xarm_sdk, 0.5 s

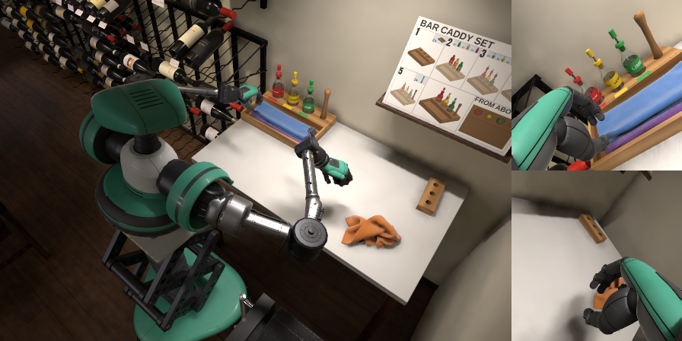R 500 -402 138, 7 -7 -100, 55 -83 9, 32, tips 15 24 124, 24 70 126, 6 70 125, -10 40 66, -22 39 60. L 642 89 144, 32 -1 -95, -95 3 -32, 22, tips 15 -28 124, 23 -65 126, 6 -66 125, -10 -40 66, -21 -39 60. Base. Camera -306 -697 1169, 49 41 -77, 63 -78 -1
right.set_servo_cartesian([500.0, -402.1, 138.2, 174.6, -1.1, 33.9])
right.set_gripper_position(281)
right.move_thumb(15.1, 23.6, 124.2)
right.move_index(23.6, 70.2, 125.5)
right.move_middle(6.1, 70.4, 125.1)
right.move_ring(-9.8, 40.1, 65.8)
right.move_little(-21.6, 39.2, 59.7)
left.set_servo_cartesian([641.7, 88.6, 144.1, -161.1, 0.1, -91.9])
left.set_gripper_position(197)
left.move_thumb(14.9, -28.0, 124.1)
left.move_index(23.5, -65.1, 125.6)
left.move_middle(6.0, -65.6, 125.3)
left.move_ring(-9.9, -40.0, 66.0)
left.move_little(-21.4, -39.1, 59.9)
base.move(0.0, 0.0, 0.0)

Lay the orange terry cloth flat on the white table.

right.set_servo_cartesian([465.4, -452.7, 129.8, 177.3, -0.6, 20.4])
right.set_gripper_position(283)
right.move_thumb(15.2, 23.8, 124.2)
right.move_index(23.6, 70.3, 125.5)
right.move_ring(-9.8, 41.0, 65.7)
right.move_little(-21.3, 39.3, 59.1)
left.set_servo_cartesian([641.6, 88.7, 144.2, -161.1, 0.1, -91.9])
left.set_gripper_position(196)
left.move_thumb(14.9, -27.8, 124.1)
left.move_index(23.8, -65.7, 125.6)
left.move_middle(6.1, -65.8, 125.3)
left.move_ring(-9.9, -39.9, 65.8)
left.move_little(-21.2, -38.8, 59.2)
